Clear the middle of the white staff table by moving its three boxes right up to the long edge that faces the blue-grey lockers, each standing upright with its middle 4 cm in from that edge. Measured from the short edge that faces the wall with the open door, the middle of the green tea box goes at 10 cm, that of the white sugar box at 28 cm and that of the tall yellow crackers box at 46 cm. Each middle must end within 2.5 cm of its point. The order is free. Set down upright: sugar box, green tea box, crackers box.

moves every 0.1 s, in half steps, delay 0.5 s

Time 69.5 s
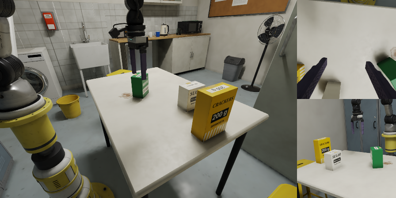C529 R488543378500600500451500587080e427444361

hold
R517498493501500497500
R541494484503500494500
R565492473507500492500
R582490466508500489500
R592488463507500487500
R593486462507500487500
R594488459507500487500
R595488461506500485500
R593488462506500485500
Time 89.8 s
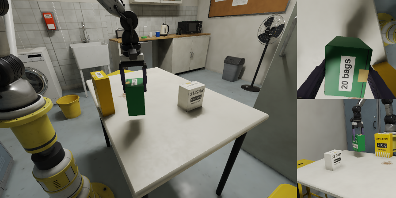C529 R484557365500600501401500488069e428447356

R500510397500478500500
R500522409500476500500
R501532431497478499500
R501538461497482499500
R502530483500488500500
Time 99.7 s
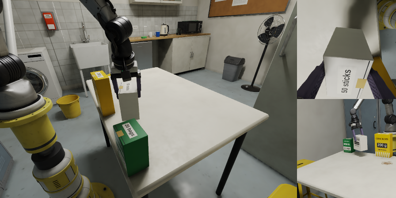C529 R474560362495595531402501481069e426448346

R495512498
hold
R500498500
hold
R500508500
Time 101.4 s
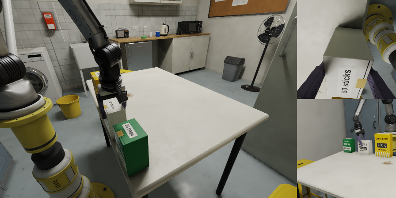C529 R463574357485595528413500452069e432454344

R500454500
R500422500
R500400500
R500396500
R500404500
R500422500
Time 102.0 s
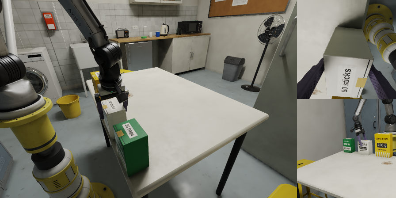C529 R463571357485595528413500452080e429451344

R500440500
R500462500
R500484500
hold
hold
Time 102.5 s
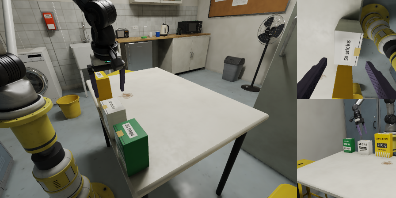C529 R463546357485595527412500452080e414441346

hold
hold
hold
hold
hold
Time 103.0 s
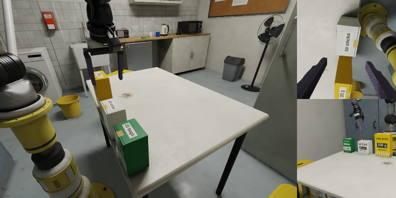C529 R463539357485595527413500452080e411440346

hold
hold
hold
hold
hold
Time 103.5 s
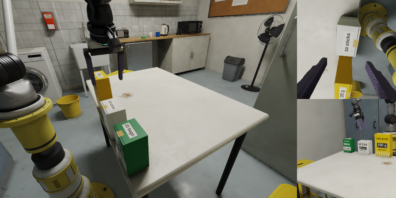C529 R463539357485595527413500452080e411440346

hold
hold
hold
hold
hold
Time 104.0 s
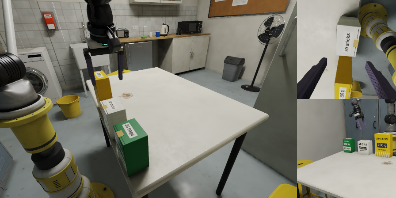C529 R463539357485595527413500452080e411440346

done
